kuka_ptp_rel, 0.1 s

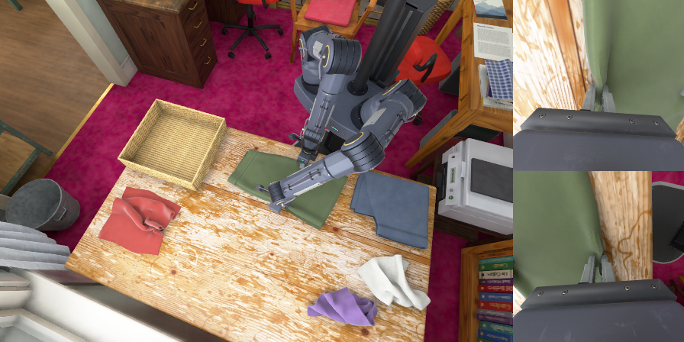R joints -56 74 -20 111 27 4 93, 342 53 775, 14 5 -99, -94 -30 -15, 11. L joints 2 73 9 68 -32 54 -47, 547 113 775, -15 -5 -99, -94 -29 16, 11. Torso joints 565. Base. Camera 814 311 1837, -25 -33 -91, -74 67 -4

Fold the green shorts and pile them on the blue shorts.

R: PTP_REL {A1 0.22, A2 -0.05, A3 0.40, A4 0.62, A5 0.02, A6 -1.92, A7 -0.08}
R: GRIP(6.2)
L: PTP_REL {A1 0.30, A2 0.61, A3 0.44, A4 -1.28, A5 0.64, A6 1.80, A7 -0.87}
L: GRIP(5.6)
